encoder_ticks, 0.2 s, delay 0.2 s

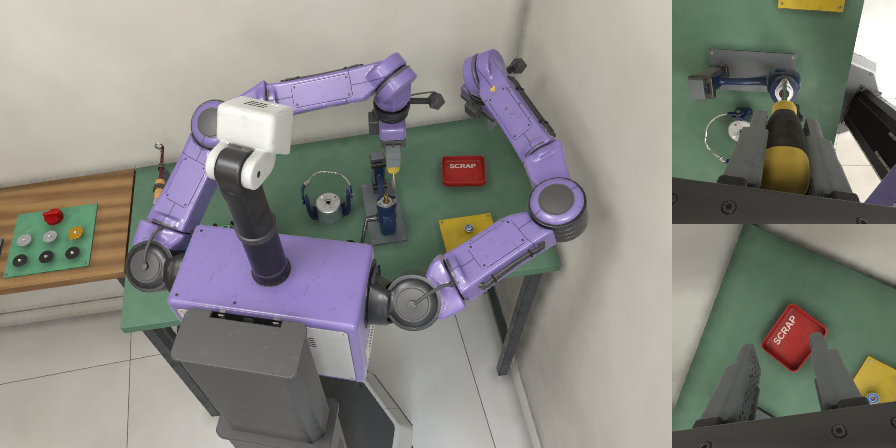R joints 128 56 61 91 69 92 42, 598 -341 227, 35 -6 -93, -58 -80 -17, 44. L joints 122 -12 92 63 78 123 -44, 397 -161 298, 0 0 -100, -98 -18 0, 30. Torso joints 638. Base. Camera -450 -303 1281, 55 19 -82, 19 -98 -9
3500,2689,2744,3089,2829,3097,2522,44,3433,1907,3091,2764,2932,3445,1548,30,638,0,0,2048

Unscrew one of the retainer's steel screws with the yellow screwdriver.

3500,2689,2744,3089,2829,3097,2522,44,3451,1907,3070,2767,2971,3423,906,0,638,0,0,2048
